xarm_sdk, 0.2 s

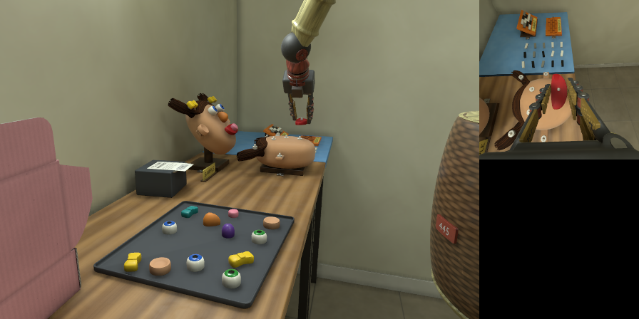R 365 -643 197, -18 -62 -76, -96 26 1, 36. Camera 533 557 360, 3 -97 -26, -100 -4 0
arm.set_servo_cartesian([365.4, -643.3, 197.4, 179.0, -40.4, -104.6])
arm.set_gripper_position(232)

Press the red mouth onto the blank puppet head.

arm.set_servo_cartesian([368.1, -635.7, 180.4, 179.6, -40.7, -105.0])
arm.set_gripper_position(167)
